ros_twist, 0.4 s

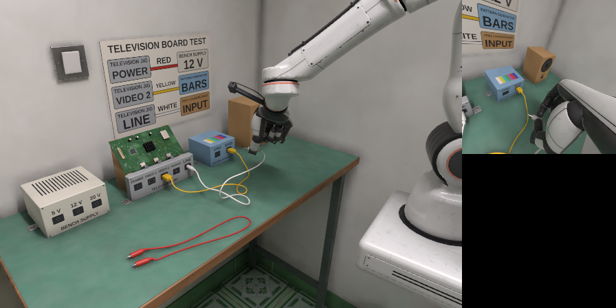R 566 31 103, 25 11 -96, 36 -93 -1, 0, tips 25 52 154, 26 78 157, 9 63 90, -14 61 81, -31 59 74. Base. Camera 45 789 508, 57 -71 -41, -78 -63 0

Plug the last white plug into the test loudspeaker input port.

twist: {linear: {x: 0.027, y: -0.220, z: -0.048}, angular: {x: 0.02, y: -0.01, z: -0.48}}
gripper: {position: 0.000}
thumb: {thumb_x: 0.000, thumb_y: 0.000, thumb_z: 0.000}
index: {index_x: 0.000, index_y: 0.000, index_z: 0.000}
middle: {middle_x: 0.000, middle_y: 0.000, middle_z: 0.000}
ring: {ring_x: 0.000, ring_y: 0.000, ring_z: 0.000}
little: {little_x: 0.000, little_y: 0.000, little_z: 0.000}
cmd_vel: {linear: {x: 0.000, y: 0.000}, angular: {z: 0.000}}
